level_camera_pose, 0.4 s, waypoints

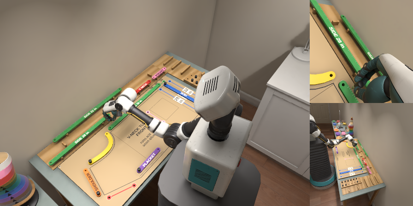R -244 1169 921, -3 100 1, -98 -3 20, 7, tips 15 36 124, 24 57 125, 6 59 125, -10 43 56, -22 42 51. Base. Camera 1248, 0 75 66, 100 0 0
R439792480497600501402497520007t500500500i500500500m500500500r500500500l500500500 B500500500

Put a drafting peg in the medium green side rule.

R435795478496600500401496517000t501506499i499495498m500496498r500499500l501499500
